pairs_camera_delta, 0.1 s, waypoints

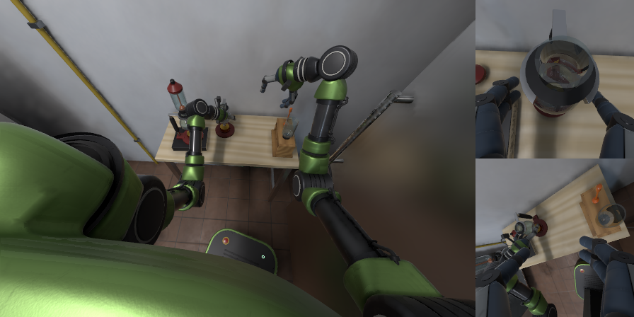R 137 -235 599, -22 14 97, 86 49 13, 76, tips 0 -47 146, 12 46 147, -12 46 147. L -82 -225 878, 9 -12 99, 99 11 -7, 108, tips 0 63 145, 12 -62 147, -12 -61 147. Camera 751, 0 -52 -85

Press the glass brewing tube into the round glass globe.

R: position x=+45 y=+30 z=+21 rotation rx=+2.1 ry=+5.7 rz=-3.7 grip=+1 thumb thumb_x=+0 thumb_y=+0 thumb_z=+0 index index_x=+0 index_y=+0 index_z=+0 middle middle_x=+0 middle_y=+0 middle_z=+0 | L: position x=-7 y=+35 z=-32 grip=+1 thumb thumb_x=+0 thumb_y=+0 thumb_z=+0 index index_x=+0 index_y=+0 index_z=+0 middle middle_x=+0 middle_y=+0 middle_z=+0
